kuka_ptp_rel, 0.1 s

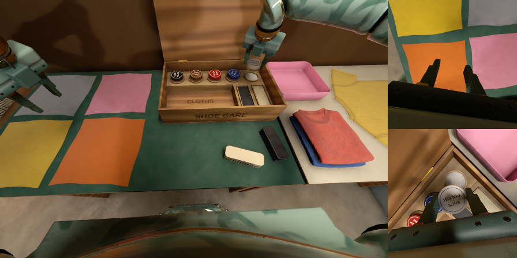R joints 118 34 -107 76 -123 95 -131, 678 -265 884, 24 -18 -95, -57 -82 1, 55. L joints 147 70 -121 120 -125 118 -104, 460 377 942, 7 21 -98, 94 -35 -1, 50. Torso joints 184. Base. Head -3 60. Camera 205 -3 1198, 50 -2 -87, -5 -100 0

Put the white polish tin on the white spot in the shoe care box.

R: PTP_REL {A1 -0.55, A2 -0.12, A3 0.01, A4 -1.32, A5 0.19, A6 -0.67, A7 -0.77}
R: GRIP(46.6)
